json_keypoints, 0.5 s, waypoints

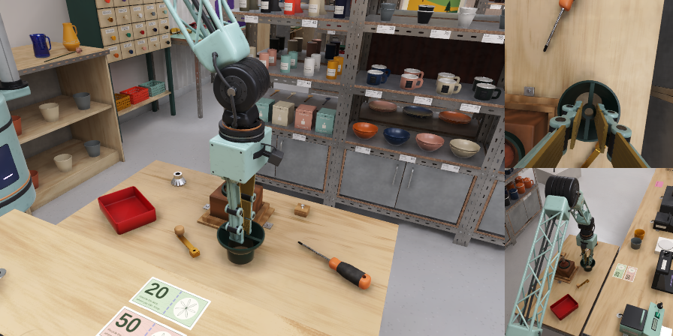R 862 116 893, -1 1 -100, -1 -100 -1, 24. Base. Camera 1169 -457 1417, -38 78 -49, 89 45 2
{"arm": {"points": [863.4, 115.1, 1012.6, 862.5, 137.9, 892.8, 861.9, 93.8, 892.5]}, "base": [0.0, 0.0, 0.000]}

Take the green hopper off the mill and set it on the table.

{"arm": {"points": [862.6, 114.9, 999.7, 862.8, 150.0, 879.8, 861.8, 80.6, 879.6]}, "base": [0.1, -0.2, 0.000]}
